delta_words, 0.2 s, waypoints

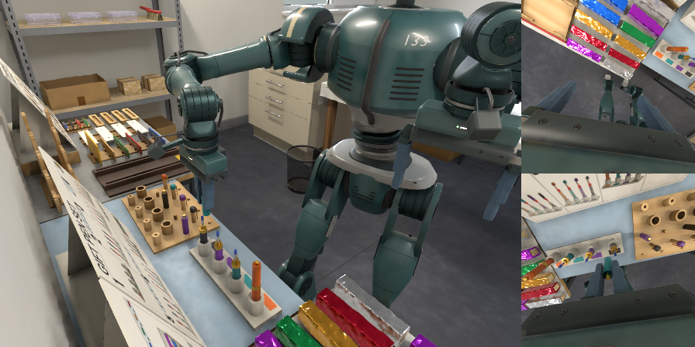R -107 403 572, 0 100 0, -61 0 79, 15. L 260 254 387, 0 100 0, -80 0 60, 110. Base. Camera 1355, 1 51 86, 100 -2 0

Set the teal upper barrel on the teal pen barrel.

R right 31 up 6 near 42 ccw 1 close 15 B500500500
